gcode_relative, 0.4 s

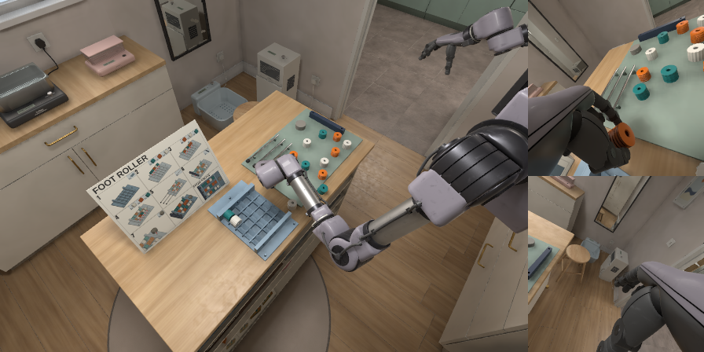R 487 -386 1201, 0 0 -100, 100 0 0, 96, tips 15 -12 123, 26 105 124, 5 106 125, -16 106 122, -40 102 103. L 496 338 929, 1 -5 -100, -91 41 -3, 18, tips 15 -23 124, 22 -68 125, 5 -45 63, -12 -43 55, -28 -40 51. Base. Camera -32 679 1837, 50 -29 -81, -50 -86 0

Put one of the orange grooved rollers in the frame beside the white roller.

T2 G91 G1 X-46.9 Y83.5 Z1.2 A8.5 B-6.5 C-19.6 S3.1
